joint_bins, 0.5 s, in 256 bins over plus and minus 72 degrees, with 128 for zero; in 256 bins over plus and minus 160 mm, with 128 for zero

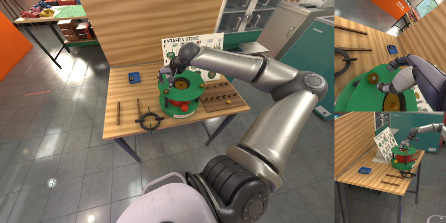R joints 136 64 54 111 -84 -54 22, 506 -179 195, 0 0 -100, 92 40 0, 41, tips 15 11 104, 20 64 105, 5 65 105, -8 34 55. Torso joints 709. Base. Head -22 55. Camera 117 -29 562, 53 -21 -82, -38 -93 0

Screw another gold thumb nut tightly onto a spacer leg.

126 133 131 129 143 128 99 124 128 128 128 128 128 128 128 128 128 128 128 128 128 128 128 128 128 128
